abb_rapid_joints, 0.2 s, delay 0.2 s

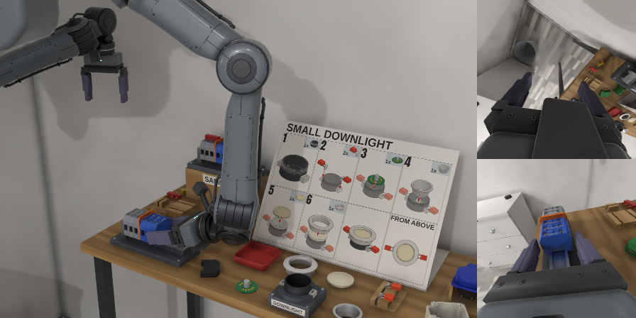R joints 0 62 -98 70 46 54 -139, 120 -323 55, 33 89 -32, 94 -34 0, 70. L joints 24 -11 -40 88 19 -114 24, 460 -54 269, 0 0 -100, 0 -100 0, 94. Torso joints 612. Base. Camera -1054 -744 707, 91 19 -36, 20 -98 0
T_ROB_R: MoveAbsJ [0.3,61.6,-97.8,70.2,45.7,54.3,-138.9], vmax, fine, tool0;
T_ROB_R: g_MoveTo 69.9;
T_ROB_L: MoveAbsJ [24.2,-11.0,-40.4,87.6,19.0,-114.1,23.6], vmax, fine, tool0;
T_ROB_L: g_MoveTo 94.0;
Set_torso [611.9];
Set_base [0.0,0.0,0.0];

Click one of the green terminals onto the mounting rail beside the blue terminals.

T_ROB_R: MoveAbsJ [2.5,63.1,-101.4,72.3,47.5,52.9,-138.1], vmax, fine, tool0;
T_ROB_R: g_MoveTo 70.0;
Set_base [-0.1,0.1,0.0];
